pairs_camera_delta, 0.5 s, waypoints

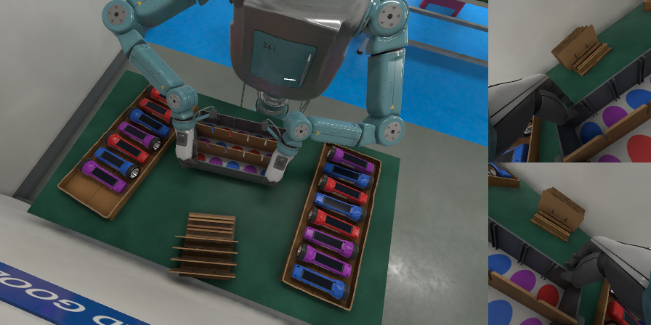R -172 -8 843, 9 41 91, -25 89 -38, 0, tips 15 40 124, 21 54 126, 3 55 126. L 76 52 833, -18 34 92, 25 -89 38, 0, tips 16 -40 124, 16 -53 126, 6 -45 63. Base. Camera 1642, 5 -38 -93

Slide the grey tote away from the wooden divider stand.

R: position x=+21 y=-51 z=+22 rotation rx=+0.4 ry=+1.3 rz=+2.8 grip=+1 thumb thumb_x=+1 thumb_y=+12 thumb_z=-4 index index_x=-1 index_y=-13 index_z=-5 middle middle_x=+1 middle_y=-8 middle_z=-4 | L: position x=+15 y=-35 z=+14 rotation rx=+0.1 ry=+1.7 rz=+3.2 thumb thumb_x=+1 thumb_y=-14 thumb_z=-5 index index_x=+2 index_y=+16 index_z=-7 middle middle_x=+0 middle_y=+0 middle_z=+0 | base forward=+0 left=+0 turn_left=+0.0
